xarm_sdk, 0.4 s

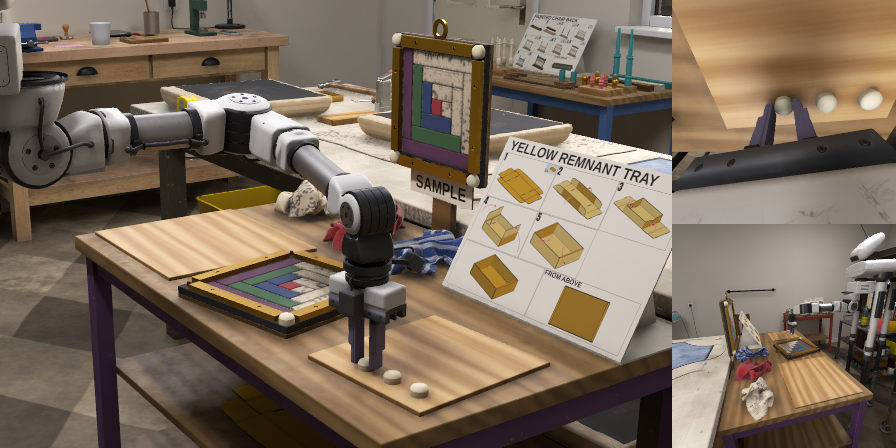R 703 -218 27, 1 1 -100, 53 -85 0, 25. Base. Camera 297 -1573 642, 25 93 -28, 97 -25 0
arm.set_servo_cartesian([702.8, -217.7, 26.5, -179.8, -0.5, 32.1])
arm.set_gripper_position(193)
base.move(0.0, 0.0, 0.0)

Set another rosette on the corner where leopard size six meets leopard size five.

arm.set_servo_cartesian([704.3, -216.3, 39.7, -179.8, -0.5, 32.0])
arm.set_gripper_position(0)
